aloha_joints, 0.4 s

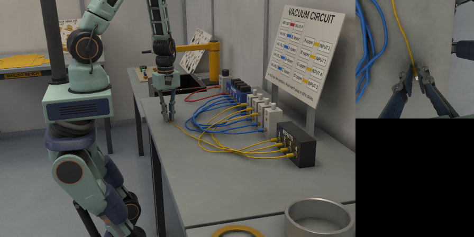R joints -11 31 13 139 -33 13 -48, 317 122 21, 0 0 -100, -98 -22 0, 12. Torso joints 392. Base. Camera 92 -1393 564, 16 93 -34, 98 -19 -5
[-0.191, 0.547, 0.229, 2.419, -0.580, 0.224, -0.833, 0.09, 0.392, 0.000, 0.000, 0.000]

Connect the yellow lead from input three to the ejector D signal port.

[-0.195, 0.550, 0.226, 2.418, -0.582, 0.221, -0.831, 0.00, 0.392, 0.000, 0.000, 0.000]
